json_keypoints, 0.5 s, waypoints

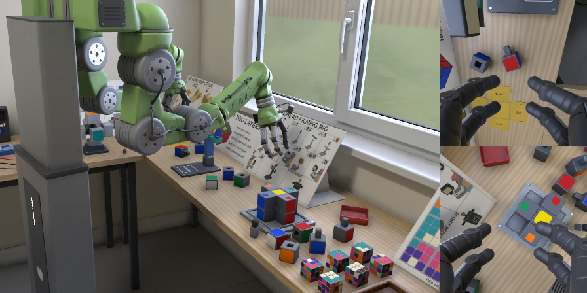R 552 -234 220, 15 -30 -94, -90 -44 0, 52, tips 18 -34 147, 18 34 146, -18 34 146, -18 -34 147. L 573 401 217, 14 8 -99, -98 16 -12, 33, tips 18 24 146, 18 -24 146, -18 -24 146, -18 24 146. Base. Camera -489 -1191 680, 61 73 -31, 78 -63 3
{"right": {"points": [533.9, -197.6, 333.3, 584.3, -218.0, 220.4, 520.1, -249.9, 220.3], "thumb": [18.1, -34.1, 146.5], "index": [18.4, 33.6, 146.4], "middle": [-18.4, 33.7, 146.5], "ring": [-18.4, -33.9, 146.8]}, "left": {"points": [556.9, 391.8, 335.6, 547.4, 405.0, 213.9, 599.0, 396.8, 220.3], "thumb": [18.4, 24.1, 146.1], "index": [18.4, -24.5, 146.5], "middle": [-18.4, -24.5, 146.1], "ring": [-18.4, 24.1, 146.2]}, "base": [0.0, 0.0, 0.000]}

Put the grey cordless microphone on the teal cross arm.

{"right": {"points": [533.9, -197.7, 333.2, 584.6, -218.0, 220.4, 519.9, -250.1, 220.2], "thumb": [18.1, -34.3, 146.6], "index": [18.4, 34.0, 146.4], "middle": [-18.4, 34.1, 146.5], "ring": [-18.4, -34.2, 146.8]}, "left": {"points": [469.9, 456.2, 289.6, 476.7, 482.5, 169.7, 527.4, 473.4, 182.4], "thumb": [18.4, 24.5, 146.2], "index": [18.4, -25.0, 146.1], "middle": [-18.4, -24.6, 146.9], "ring": [-18.4, 24.6, 147.0]}}
